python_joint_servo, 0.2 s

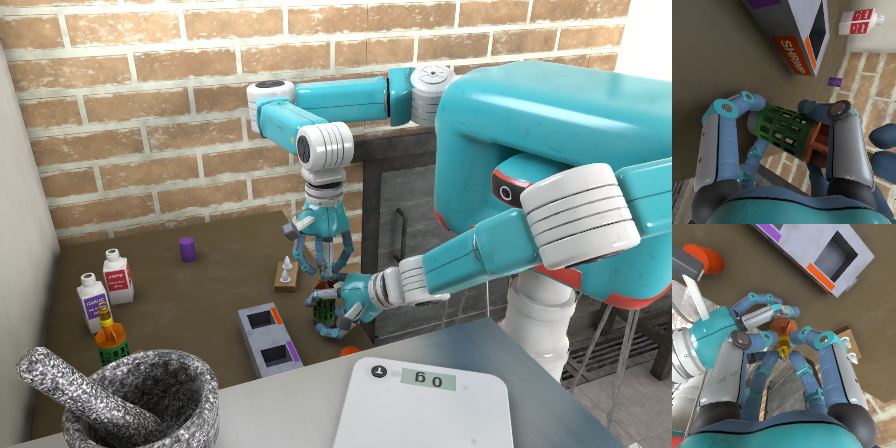R joints 73 57 -63 121 86 -93 -164, 393 -196 118, 2 -1 -100, -46 -89 0, 23, tips 0 -18 123, 18 0 123, 0 18 123, -19 0 123. L joints 100 6 -115 92 -7 -30 -15, 393 -199 34, 30 -79 -54, 79 -11 61, 48, tips 0 29 123, 35 0 123, 0 -33 123, -25 0 123. Torso joints 370. Base. Camera 850 390 587, -57 -68 -46, -77 64 0
right.servo_j([1.274, 0.998, -1.100, 2.113, 1.499, -1.621, -2.870])
right.gripper.move(0.023)
right.move_thumb(0.000, -0.018, 0.123)
right.move_index(0.018, 0.000, 0.123)
right.move_middle(0.000, 0.018, 0.123)
right.move_ring(-0.019, 0.000, 0.123)
left.servo_j([1.746, 0.102, -2.003, 1.613, -0.121, -0.519, -0.259])
left.gripper.move(0.048)
left.move_thumb(0.000, 0.029, 0.123)
left.move_index(0.035, 0.000, 0.123)
left.move_middle(0.000, -0.033, 0.123)
left.move_ring(-0.025, 0.000, 0.123)
torso.move(0.370)
base.move(0.000, 0.000, 0.000)

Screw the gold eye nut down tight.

right.servo_j([1.273, 1.000, -1.101, 2.115, 1.499, -1.618, -2.940])
right.gripper.move(0.024)
left.servo_j([1.745, 0.102, -2.003, 1.614, -0.122, -0.521, -0.259])
left.gripper.move(0.034)
left.move_thumb(0.000, 0.027, 0.122)
left.move_index(0.033, 0.000, 0.122)
left.move_middle(0.000, -0.030, 0.122)
left.move_ring(-0.022, 0.000, 0.122)
